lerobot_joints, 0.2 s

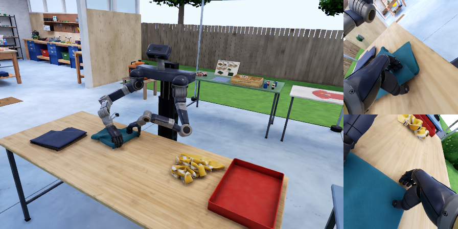R joints 31 63 -80 74 86 -70 -50, 507 -60 826, -1 -9 -100, 5 99 -9, 59, tips 15 10 124, 21 83 125, 4 84 125, -13 84 122, -27 86 109. L joints 41 33 -86 108 60 -71 -37, 316 -49 826, 0 -13 -99, 5 99 -13, 58, tips 15 -10 124, 21 -84 126, 4 -84 125, -12 -84 122, -28 -86 109. Torso joints 545. Base. Camera 1528 967 1627, -81 -46 -37, -51 86 4
{"right_j1.pos": 30.6, "right_j2.pos": 63.5, "right_j3.pos": -80.2, "right_j4.pos": 73.9, "right_j5.pos": 85.9, "right_j6.pos": -70.0, "right_j7.pos": -50.4, "right_grip.pos": 61, "right_thumb_x.pos": 14.9, "right_thumb_y.pos": 10.0, "right_thumb_z.pos": 124.5, "right_index_x.pos": 21.4, "right_index_y.pos": 83.4, "right_index_z.pos": 125.2, "right_middle_x.pos": 3.6, "right_middle_y.pos": 83.8, "right_middle_z.pos": 125.1, "right_ring_x.pos": -12.7, "right_ring_y.pos": 84.2, "right_ring_z.pos": 121.8, "right_little_x.pos": -27.5, "right_little_y.pos": 86.4, "right_little_z.pos": 109.3, "left_j1.pos": 40.8, "left_j2.pos": 32.7, "left_j3.pos": -86.5, "left_j4.pos": 108.4, "left_j5.pos": 60.4, "left_j6.pos": -70.9, "left_j7.pos": -37.1, "left_grip.pos": 61, "left_thumb_x.pos": 14.8, "left_thumb_y.pos": -10.3, "left_thumb_z.pos": 124.4, "left_index_x.pos": 21.1, "left_index_y.pos": -83.6, "left_index_z.pos": 125.5, "left_middle_x.pos": 4.2, "left_middle_y.pos": -83.9, "left_middle_z.pos": 125.3, "left_ring_x.pos": -12.3, "left_ring_y.pos": -84.0, "left_ring_z.pos": 121.8, "left_little_x.pos": -27.9, "left_little_y.pos": -86.1, "left_little_z.pos": 108.9, "t1.pos": 544.7, "forward.pos": 0.0, "left.pos": 0.0, "turn_left.pos": 0.0}

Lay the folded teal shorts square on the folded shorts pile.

{"right_j1.pos": 30.6, "right_j2.pos": 63.0, "right_j3.pos": -80.4, "right_j4.pos": 73.5, "right_j5.pos": 85.6, "right_j6.pos": -69.7, "right_j7.pos": -50.8, "right_grip.pos": 61, "right_thumb_x.pos": 14.9, "right_thumb_y.pos": 10.6, "right_thumb_z.pos": 124.4, "right_index_x.pos": 21.3, "right_index_y.pos": 83.6, "right_index_z.pos": 125.2, "right_middle_x.pos": 3.6, "right_middle_y.pos": 83.2, "right_middle_z.pos": 125.1, "right_ring_x.pos": -12.7, "right_ring_y.pos": 83.8, "right_ring_z.pos": 121.8, "right_little_x.pos": -27.4, "right_little_y.pos": 86.1, "right_little_z.pos": 109.3, "left_j1.pos": 41.3, "left_j2.pos": 32.2, "left_j3.pos": -87.1, "left_j4.pos": 107.9, "left_j5.pos": 60.1, "left_j6.pos": -70.5, "left_j7.pos": -37.8, "left_grip.pos": 61, "left_thumb_x.pos": 15.0, "left_thumb_y.pos": -10.8, "left_thumb_z.pos": 124.5, "left_index_x.pos": 21.0, "left_index_y.pos": -83.8, "left_index_z.pos": 125.6, "left_middle_x.pos": 4.2, "left_middle_y.pos": -84.1, "left_middle_z.pos": 125.4, "left_ring_x.pos": -12.4, "left_ring_y.pos": -84.2, "left_ring_z.pos": 121.8, "left_little_x.pos": -27.8, "left_little_y.pos": -85.6, "left_little_z.pos": 108.8, "t1.pos": 544.7, "forward.pos": 0.0, "left.pos": 0.0, "turn_left.pos": 0.0}
